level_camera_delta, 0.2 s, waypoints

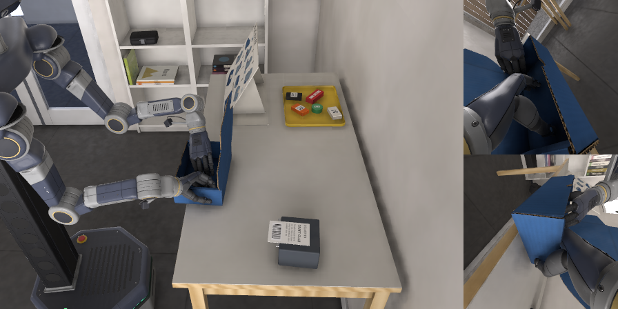R -116 939 885, 74 67 -10, 11 4 99, 4, tips 15 37 122, 20 56 124, 4 56 125, -12 56 121, -26 56 109. L -142 953 1041, 24 97 -3, 5 2 100, 96, tips 16 12 122, 21 -103 125, 4 -106 125, -13 -107 122, -28 -104 102. Base. Camera 1768, -3 65 76, 100 5 0

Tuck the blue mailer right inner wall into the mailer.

R501518500498500500496t501514495i500494498m501494498r500499500l499500500 L499514503499501502490t503495501i501512502m500499500r500500500l500500500 B500500500
